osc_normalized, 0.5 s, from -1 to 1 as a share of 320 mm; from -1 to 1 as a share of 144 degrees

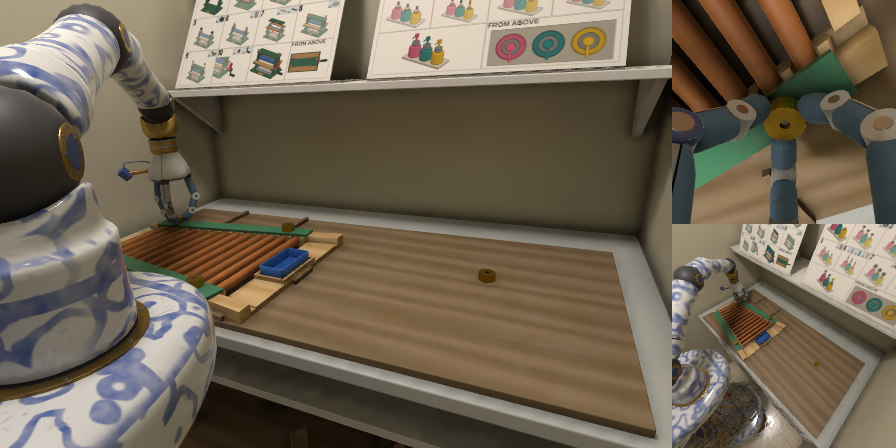R 564 376 856, 0 -1 -100, 87 48 0, 21, tips 0 -18 146, 16 9 147, -16 9 146. Base. Camera -131 -392 1147, 84 43 -32, 44 -90 -5

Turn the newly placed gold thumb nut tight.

[0.002, 0.001, 0.000, 0.001, 0.000, -0.444, 0.91, 0.000, 0.000, 0.000, 0.000, 0.000, 0.000, 0.000, 0.000, 0.000, 0.000, 0.000, 0.000]
